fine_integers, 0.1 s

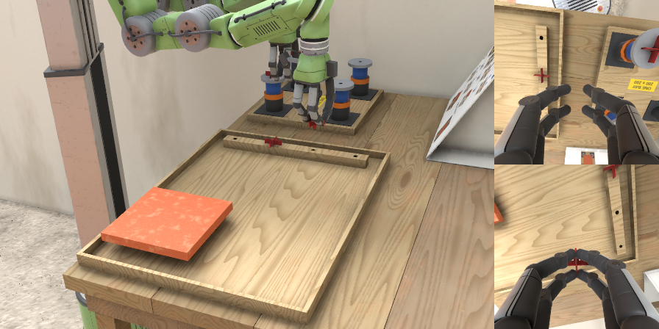R 530 -501 987, 1 0 -100, 63 78 1, 0, tips 19 -7 145, 18 6 145, -18 6 146, -18 -7 146. L 483 -204 988, 0 1 -100, 35 94 1, 17, tips 19 17 147, 18 -16 146, -18 -17 146, -18 16 147. Base. Camera 390 -1742 1515, -1 89 -46, 100 -1 -5
52959,-50134,98702,10483,29565,89,0,1871,-741,14548,1842,600,14549,-1842,650,14644,-1842,-679,14627,48345,-20445,98764,-5646,-30900,-118,1700,1894,1657,14667,1842,-1643,14639,-1842,-1651,14634,-1842,1649,14651,0,0,0

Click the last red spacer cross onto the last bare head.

52522,-50346,98699,10607,29584,71,0,1872,-50,14230,1842,-390,14040,-1842,-611,14031,-1842,596,14015,47698,-21186,98748,-5470,-30973,88,1695,1895,1627,14585,1842,-1634,14643,-1842,-1679,14606,-1842,1698,14617,-5,6,4
